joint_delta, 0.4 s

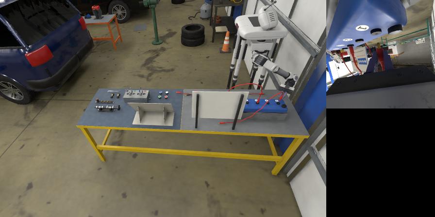R joints 22 118 -110 123 -123 105 -46, 742 105 211, 74 -53 -42, 58 81 -1, 16. Torso joints 640. Base. Camera 2075 -694 1356, -70 -16 -69, -13 99 -10

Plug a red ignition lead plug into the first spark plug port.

R478475462495475507524484
